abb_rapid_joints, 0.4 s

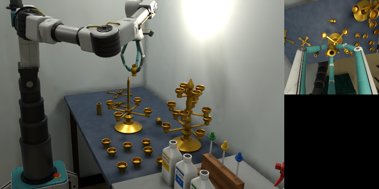R joints 84 55 -70 104 -91 105 -3, 483 -226 299, 1 0 -100, -64 -77 -1, 30, tips 0 -21 198, 19 10 199, -18 11 198. Torso joints 372. Base. Camera -6 -1597 719, 34 87 -35, 93 -35 2
MoveAbsJ [84.4,55.2,-69.5,104.1,-91.1,104.6,-2.5], vmax, fine, tool0;
g_MoveTo 29.7;
Set_thumb [0.0,-21.5,198.1];
Set_index [18.7,10.3,198.7];
Set_middle [-18.0,10.6,198.3];
Set_torso [371.7];
Set_base [0.0,0.0,0.0];

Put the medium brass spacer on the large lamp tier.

MoveAbsJ [84.5,60.8,-67.9,109.7,-88.3,106.1,-2.2], vmax, fine, tool0;
g_MoveTo 15.0;
Set_thumb [0.0,-11.0,195.0];
Set_index [2.2,0.4,192.7];
Set_middle [-3.3,2.1,193.0];
Set_base [0.0,-0.1,0.0];
